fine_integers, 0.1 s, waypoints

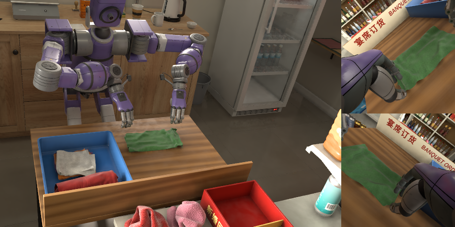R 418 48 63, 8 7 -99, 98 16 9, 24, tips 15 27 124, 21 66 126, 4 66 125, -13 66 122. L 424 270 62, 3 -4 -100, -96 27 -4, 24, tips 15 -27 125, 21 -66 125, 4 -66 125, -13 -67 122. Base. Camera 1634 -404 927, -75 41 -52, 39 91 16
41775,4777,6302,20221,23739,1660,2396,1517,2731,12423,2091,6616,12557,384,6639,12521,-1251,6648,12178,42403,27042,6240,19006,-24979,768,2402,1530,-2732,12463,2107,-6620,12530,400,-6647,12540,-1259,-6683,12158,0,0,0

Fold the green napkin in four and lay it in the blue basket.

41932,4931,6202,20068,23854,1640,2394,1527,2702,12429,2091,6516,12557,386,6604,12569,-1251,6548,12178,42531,26979,6140,18985,-24993,765,2290,1530,-2831,12463,2107,-6658,12575,396,-6652,12531,-1261,-6677,12161,22,-58,1
